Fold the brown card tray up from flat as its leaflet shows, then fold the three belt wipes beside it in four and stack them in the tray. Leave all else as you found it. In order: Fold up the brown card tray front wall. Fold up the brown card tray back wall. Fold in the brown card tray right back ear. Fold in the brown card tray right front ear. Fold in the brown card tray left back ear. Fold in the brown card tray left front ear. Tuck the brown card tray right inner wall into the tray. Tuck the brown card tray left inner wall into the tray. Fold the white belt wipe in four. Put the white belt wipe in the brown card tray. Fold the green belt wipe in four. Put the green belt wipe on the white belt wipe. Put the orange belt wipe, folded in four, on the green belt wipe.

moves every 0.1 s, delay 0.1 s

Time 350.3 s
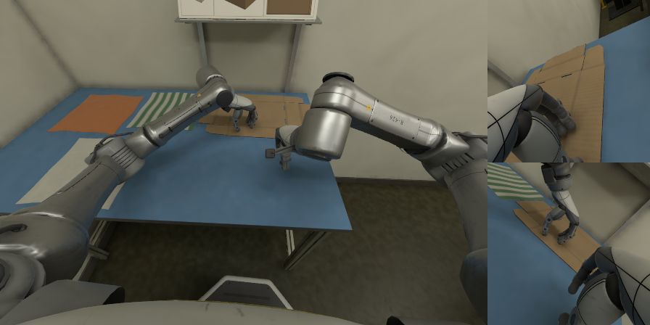C550 R528600341500600509492491599017t516528622i518574623m507547580r489543572e615569309 L501614392500600500413500450039t514477634i524422636m506421635r489421631e414589327 E505550

L497501475t500502500
L498501479i501499500
L498500485
L499500492t500499500
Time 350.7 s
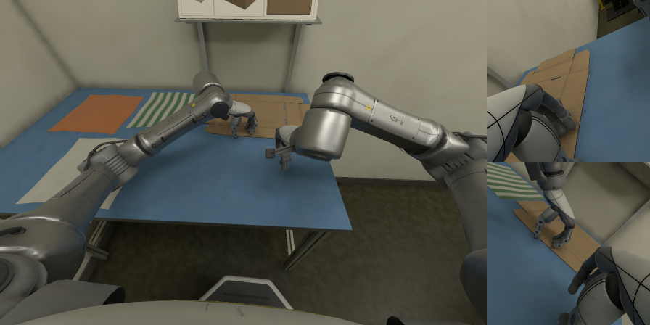C550 R528599341500600509492491599017t516528622i518574623m507547580r489543572e615569309 L500614384500600500413500450041t514478634i525421635m506421635r489421631e410592324 E505550

Lt500499500
hold
hold
L500497500t499504500i500495500m500496500r500496500
L501493502t499507500i500491500m500491500r500492500
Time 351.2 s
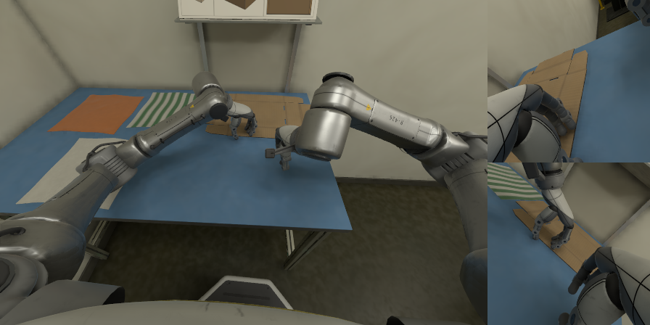C550 R528599341500600509492491599017t516528622i518574623m507547580r489543572e615569309 L500614383500600500413500450042t514478634i525420635m506420635r489420631e410592324 E505550

L501488505t498510500i500489500m500489500r500490500
L501485507t498511500i500490500m500490500r500489500
L500486510500502500500t498511500i500491500m500490500r500489500
L500490513500504500500t498511499i500490500m500490500r500489500
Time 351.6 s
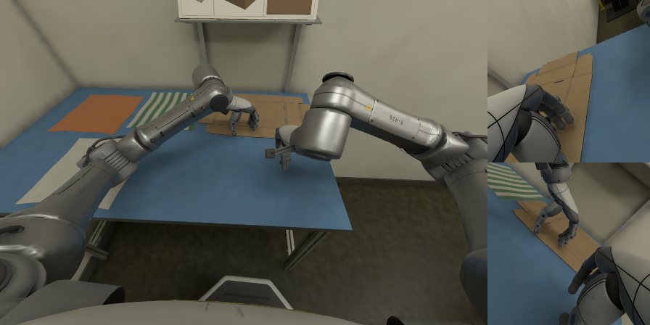C550 R528599341500600509492491599017t516528622i518574623m507547580r489543572e615569309 L500609387500600499413500451068t512491634i525407635m506407635r489406631e412588327 E505550

L499494516500504501500t498511499i500490500m500490500r500490500
L499497516500504501500t498511500i500490500m500490500r500490500
L499498516500505501500t498510500i499492500m500489500r500490500
L498499516500505500500t499508499i500492500m500491500r500491500
